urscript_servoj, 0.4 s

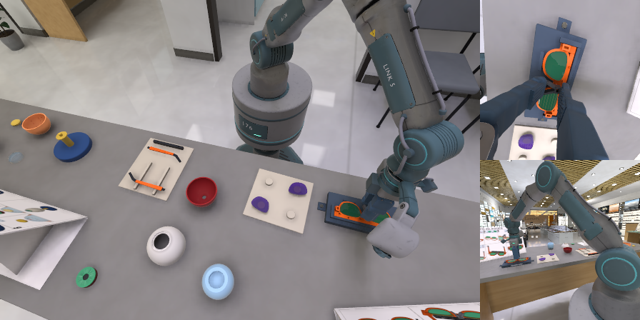R joints -54 34 88 -6 52 135, 413 498 53, 13 3 -99, 96 23 13, 25. Torso joints 107. Base. Camera 761 366 644, -45 -33 -83, -54 84 -5
servoj([-0.9505, 0.5978, 1.5334, -0.1100, 0.9102, 2.3525])
rq_move(184)
set_torso([0.107])
set_base([0.000, 0.000, 0.0000])

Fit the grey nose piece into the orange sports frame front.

servoj([-0.9516, 0.5999, 1.5417, -0.1113, 0.9001, 2.3552])
rq_move(211)
set_base([0.000, 0.000, 0.0001])
